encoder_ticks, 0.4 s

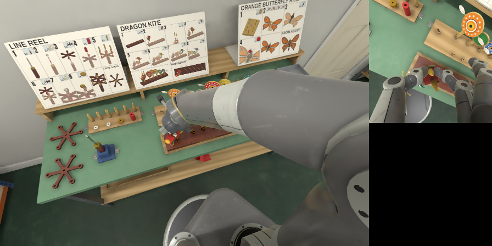R joints -56 10 14 129 -19 19 85, 242 471 163, 17 37 -91, 98 -16 11, 10, tips 0 -17 175, 30 95 176, 0 16 178, -30 95 176. Torso joints 729. Base. Head 40 59. Camera -8 200 782, 39 33 -86, 64 -77 0
1406,2166,2208,3520,1836,2270,3019,10,0,-17,175,30,95,176,0,16,178,-30,95,176,729,0,0,2048,2500,2721

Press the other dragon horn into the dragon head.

1425,2139,2226,3509,1860,2313,2974,25,0,-25,176,30,113,166,0,23,178,-30,117,163,729,0,0,2048,2499,2721
